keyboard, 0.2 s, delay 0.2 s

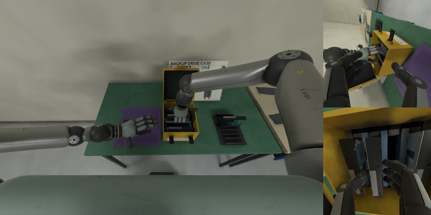R 106 651 381, 0 99 13, 0 13 -99, 28, tips 0 -24 145, 23 22 147, 0 22 147, -23 22 147. L -53 546 256, 88 38 29, -36 92 -12, 69, tips 0 44 145, 23 -43 146, 0 -43 147, -23 -43 146. Base. Head 0 55. Camera 1554, 0 82 57, 100 0 0

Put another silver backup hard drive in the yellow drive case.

R> d3 r28 s1 z5 thumb 0 -2 0 index 0 2 0 middle 0 1 0 ring 0 1 0
